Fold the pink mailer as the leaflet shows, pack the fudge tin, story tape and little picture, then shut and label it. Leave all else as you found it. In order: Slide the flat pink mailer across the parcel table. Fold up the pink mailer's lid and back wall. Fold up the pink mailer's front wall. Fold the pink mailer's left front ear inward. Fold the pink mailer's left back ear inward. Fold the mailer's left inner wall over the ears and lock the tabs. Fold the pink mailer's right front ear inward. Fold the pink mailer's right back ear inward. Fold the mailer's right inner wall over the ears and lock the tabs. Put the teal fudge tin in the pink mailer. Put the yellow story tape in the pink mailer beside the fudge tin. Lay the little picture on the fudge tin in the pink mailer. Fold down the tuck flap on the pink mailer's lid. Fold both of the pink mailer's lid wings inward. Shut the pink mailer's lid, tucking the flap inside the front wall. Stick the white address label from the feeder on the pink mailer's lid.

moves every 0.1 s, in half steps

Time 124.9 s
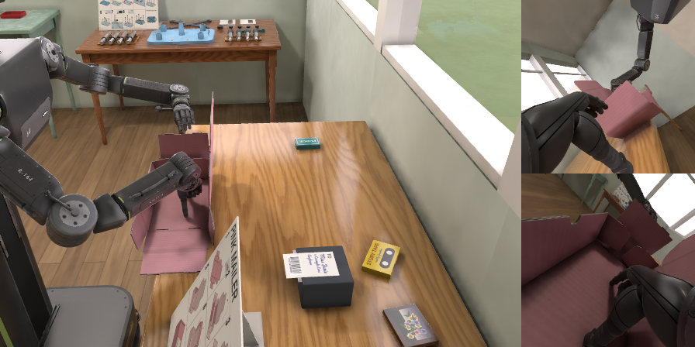C532 R448692518500600501493499600057t513491602i513586604m505537562r491534555l482533550e402648441 L435674594519569430482572567081t512511603i518411604m504411606r490410602l476412586e355642633

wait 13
L501502489498500499500t500492502i500507502m500502500r500503500l500502501
L500504482t500490501i500509501m500508499r500509500l501506503
L501506476496500498500t500491501m500511500r500512500l501509504
L501508476496500498500t500494500i500505500m500510500r500505500
L502508477496502500500t500496500i500504500r500505500l500505502e505508494
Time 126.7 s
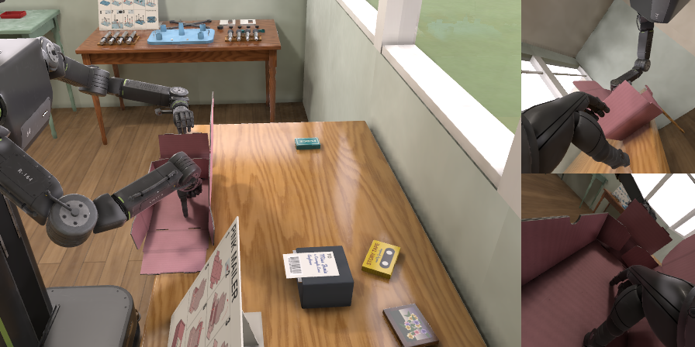C532 R448692518500600501493499600057t513491602i513586604m505537562r491534555l482533550e402648441 L435675591519568429483573566068t513501604i518420605m504421605r490421602l477420589e355643632

L502508477496500500500t500494501m500501500e504506495
L503506475496500500500t501484501i499509501m500503500
L503506475495500497500t500499500i500501500m500501500
L501506476
L501506474496500498500
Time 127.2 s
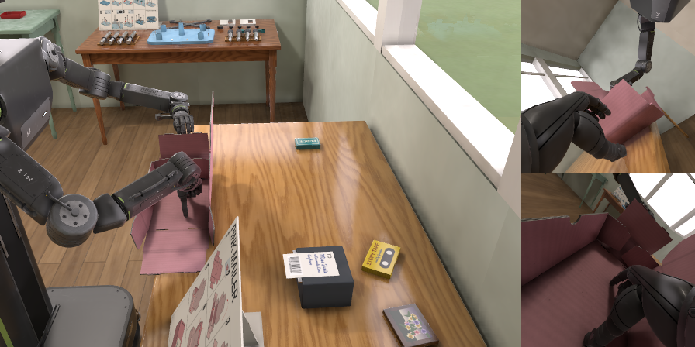C532 R448692518500600501493499600057t513491602i513586604m505537562r491534555l482533550e402648441 L435677586519565427483576563057t513494605i518425606m504424605r490423602l477422590e355645631

L503502457
L504498440498502499500
L505494425t500501500
L505492420500504500500
L506492419e511512487
